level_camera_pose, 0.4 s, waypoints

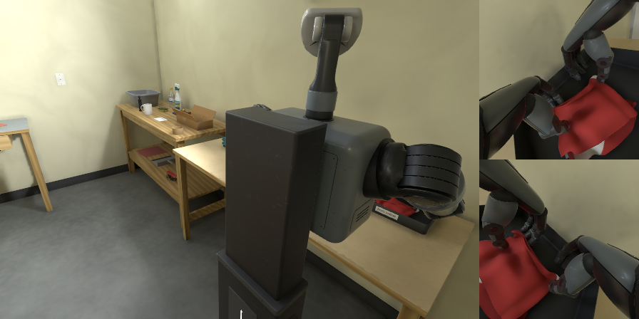R 801 609 945, -12 99 5, 57 3 82, 36, tips 17 20 124, 26 73 125, 6 72 124, -15 73 121. L 721 610 1017, 3 99 -12, -91 -3 -42, 36, tips 17 -21 124, 26 -73 124, 6 -73 125, -15 -73 121. Base. Camera 1448, 1 40 92, 100 -2 0
R700652486488599505557503582036t500500500i500500500m500500500r500500500 L680653504503599488409497458036t500500500i500500500m500500500r500500500 B500500500

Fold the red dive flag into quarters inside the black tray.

R701651487r500499500 L682651505503599488409497458036m500499500r500500501
